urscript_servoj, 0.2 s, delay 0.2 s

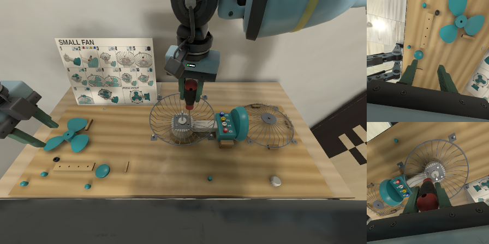R joints 148 15 -106 95 -63 80 86, 475 -19 257, 0 1 -100, 21 98 1, 33. L joints 105 77 -57 130 99 -106 -37, 369 352 227, -1 0 -100, 100 -1 -1, 46. Torso joints 365. Base. Head 0 55. Camera 201 0 515, 58 0 -82, 0 -100 0
servoj([2.5864, 0.2540, -1.8525, 1.6538, -1.0953, 1.3894, 1.5024]) # right
rq_move(179) # right
servoj([1.8251, 1.3426, -0.9890, 2.2699, 1.7360, -1.8564, -0.6439]) # left
rq_move(149) # left
set_torso([0.365])
set_base([0.000, 0.000, 0.0000])
set_head([0.0012, 0.9543])

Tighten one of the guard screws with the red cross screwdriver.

servoj([2.6748, 0.2176, -1.9753, 1.6521, -0.9995, 1.2888, 2.3026]) # right
rq_move(255) # right
servoj([1.8241, 1.3410, -0.9900, 2.2679, 1.7344, -1.8562, -0.6446]) # left
